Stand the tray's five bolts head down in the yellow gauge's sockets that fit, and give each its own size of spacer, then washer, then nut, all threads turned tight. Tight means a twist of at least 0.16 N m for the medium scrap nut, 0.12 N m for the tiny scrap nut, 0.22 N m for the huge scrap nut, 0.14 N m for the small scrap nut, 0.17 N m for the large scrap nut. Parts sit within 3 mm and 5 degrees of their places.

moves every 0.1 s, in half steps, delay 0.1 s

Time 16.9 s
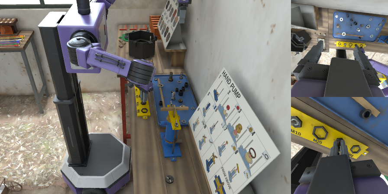C538 R503725531500600500569500428010e498630457 L552627589500600500499500400094e481573633

hold
R500502500500500500516
hold
hold
hold
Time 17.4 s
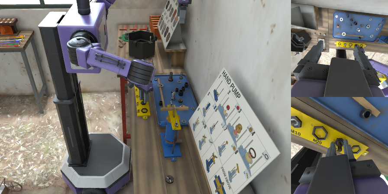C538 R503726531500600500569500428026e498630457 L552627589500600500499500400094e481573633

R500488500
R500468500e496486492
R507436501e494468485
R519402506500504500500e492450485
R551392514500514500500
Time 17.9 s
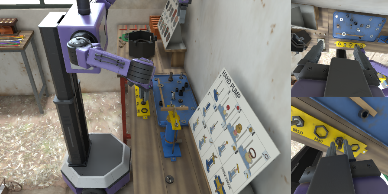C538 R503721531500600501569500428026e498628456 L552627589500600500499500400094e481574633

R593408526500526500500
R629444536499534502504e521474547
R653484543499540502500e529502564
R654518544499540502500e533528578
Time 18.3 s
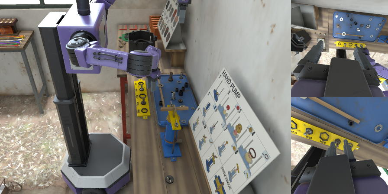C538 R516706534501600500560500420029e499620458 L552626589500600500499500400094e481574633

R648540542500540500500e533542588
R623550534501534498500
R591550525501526498500
R556540514500516497500
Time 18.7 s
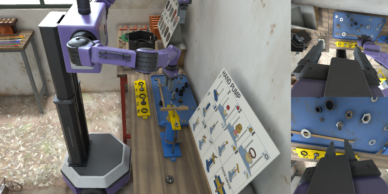C538 R541710541499600500541500409030e504625472 L553627589500600500499500400094e481573633

R529526506500508497500
hold
hold
hold
